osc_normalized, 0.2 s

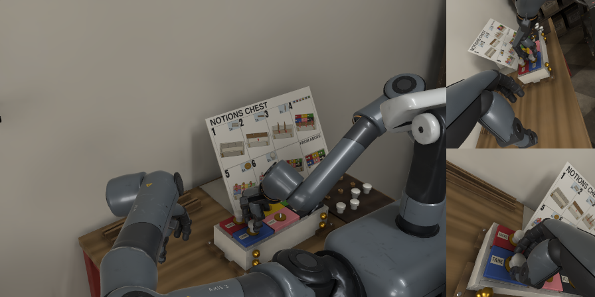R 495 0 119, 0 1 -100, 98 -22 0, 21, tips 17 28 123, 25 65 124, 6 64 125, -13 42 57. L 438 260 209, 1 0 -100, -52 85 0, 66, tips 17 -6 124, 27 -88 125, 6 -88 125, -13 -40 67. Base. Camera -333 623 936, 73 -47 -50, -54 -84 0

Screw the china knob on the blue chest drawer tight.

[0.003, -0.004, -0.001, 0.005, 0.004, -0.632, 0.88, 0.000, 0.000, 0.000, 0.000, 0.000, 0.000, 0.000, 0.000, 0.000, 0.000, 0.000, 0.000, 0.000, 0.000, 0.000, 0.000, 0.000, 0.000, -0.37, 0.000, 0.000, 0.000, 0.000, 0.000, 0.000, 0.000, 0.000, 0.000, 0.000, 0.000, 0.000, 0.000, 0.000, 0.000]
